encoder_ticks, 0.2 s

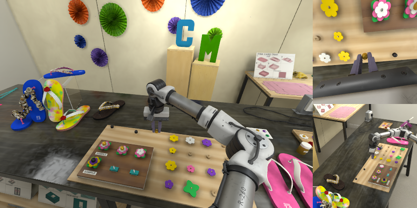R joints 24 94 -81 93 -86 99 -127, 740 204 88, 1 0 -100, -29 96 0, 17. Torso joints 642. Base. Camera 254 30 555, 80 29 -53, 34 -94 0
2326,3114,1132,3110,1068,3176,598,17,642,0,0,2048

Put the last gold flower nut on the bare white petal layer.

2335,3135,1130,3220,1111,3163,403,11,641,0,0,2048
